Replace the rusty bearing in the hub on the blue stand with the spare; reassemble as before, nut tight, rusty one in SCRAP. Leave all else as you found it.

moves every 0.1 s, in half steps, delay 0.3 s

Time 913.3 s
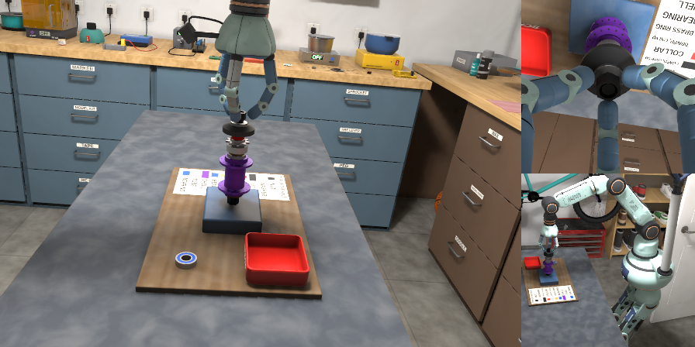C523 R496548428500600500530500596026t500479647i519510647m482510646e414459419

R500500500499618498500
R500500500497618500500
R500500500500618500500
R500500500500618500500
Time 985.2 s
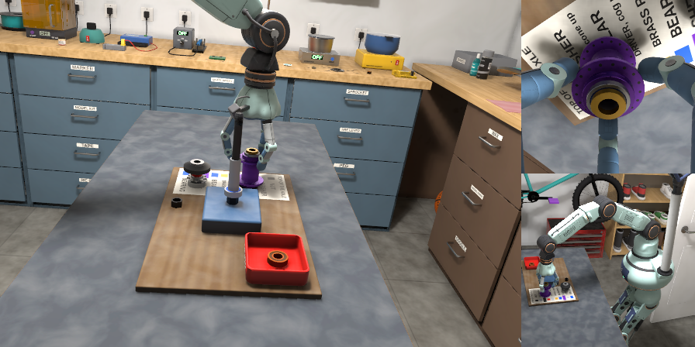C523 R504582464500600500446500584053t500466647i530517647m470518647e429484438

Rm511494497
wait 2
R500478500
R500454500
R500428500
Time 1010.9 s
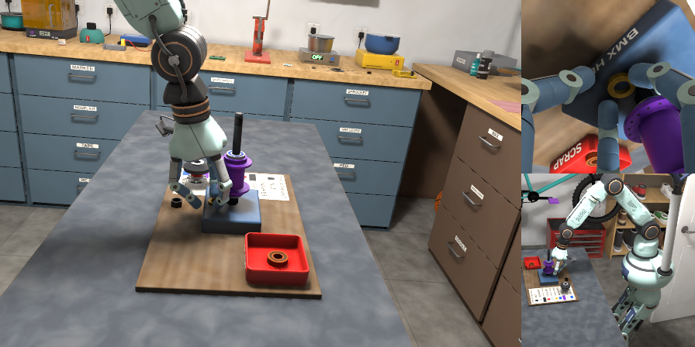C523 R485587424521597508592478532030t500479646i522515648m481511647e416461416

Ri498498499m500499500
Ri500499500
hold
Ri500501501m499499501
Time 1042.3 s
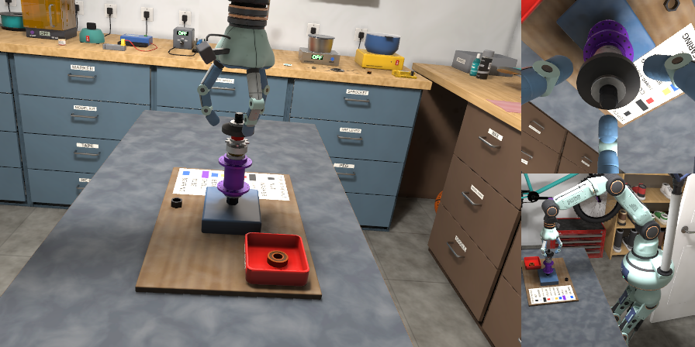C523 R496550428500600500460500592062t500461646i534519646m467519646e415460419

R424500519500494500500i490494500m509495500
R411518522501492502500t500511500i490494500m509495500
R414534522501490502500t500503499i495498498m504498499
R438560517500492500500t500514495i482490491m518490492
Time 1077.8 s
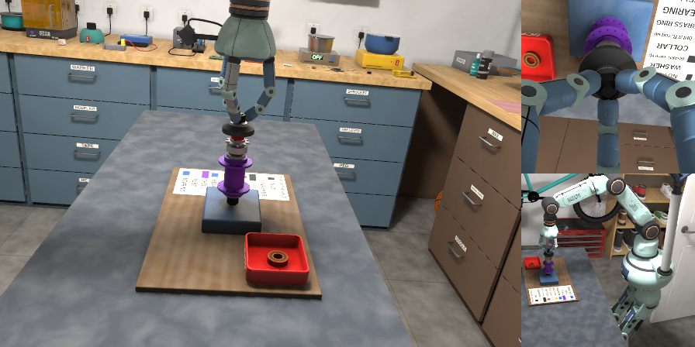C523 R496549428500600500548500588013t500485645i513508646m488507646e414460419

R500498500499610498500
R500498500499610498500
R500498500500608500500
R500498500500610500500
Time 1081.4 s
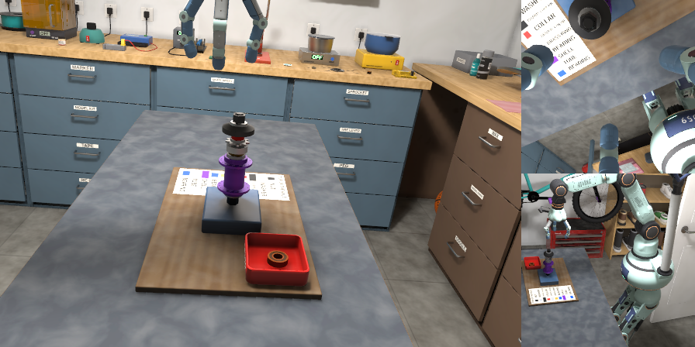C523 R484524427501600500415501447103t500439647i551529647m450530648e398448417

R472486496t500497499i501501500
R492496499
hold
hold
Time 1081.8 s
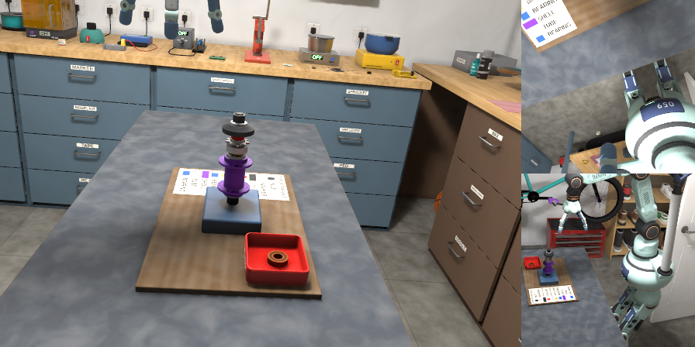C523 R467516425500600500422500438142t500419647i570540646m429541647e382440415

hold
hold
hold
hold
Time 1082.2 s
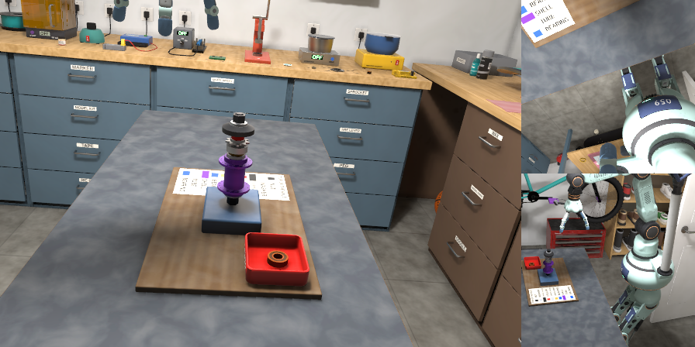C523 R466515425500600500422500437142t500418646i571541646m429541647e381440415

hold
hold
hold
hold
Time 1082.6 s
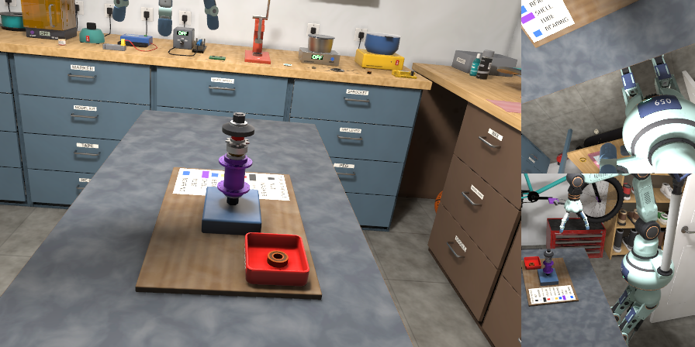C523 R466515425500600500422500437142t500418646i571541646m429541647e381440415

hold
hold
hold
hold
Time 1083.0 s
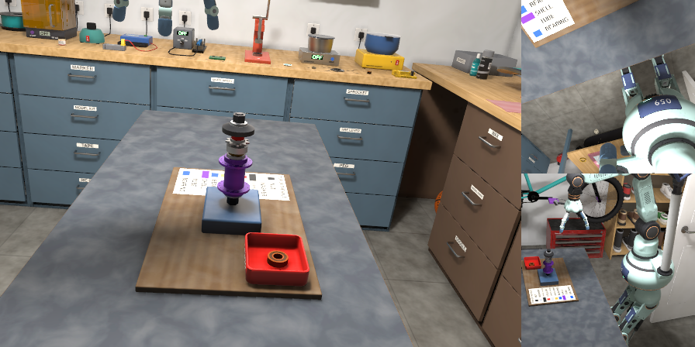C523 R466515425500600500422500437142t500418646i571541646m429541647e381440415

done
